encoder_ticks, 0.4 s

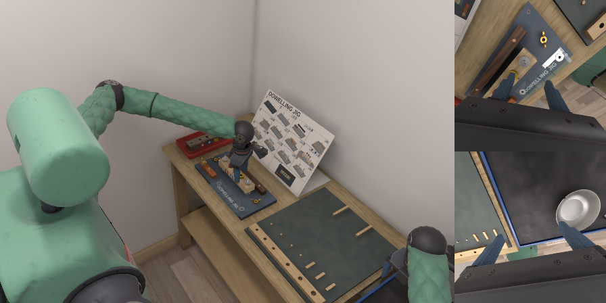R joints 59 49 -60 97 -109 97 -139, 811 -332 200, 0 0 -100, 0 -100 0, 110. L joints 68 60 -84 106 75 -80 -13, 726 359 130, 0 0 -100, -86 -51 0, 60. Torso joints 794. Camera 71 -575 1210, 41 65 -65, 85 -53 1
2720,2611,1360,3151,805,3149,468,110,2825,2730,1091,3256,2906,1135,1904,60,794

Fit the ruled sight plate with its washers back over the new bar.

2720,2610,1360,3148,804,3149,467,110,2811,2785,1076,3318,2894,1159,1615,76,794
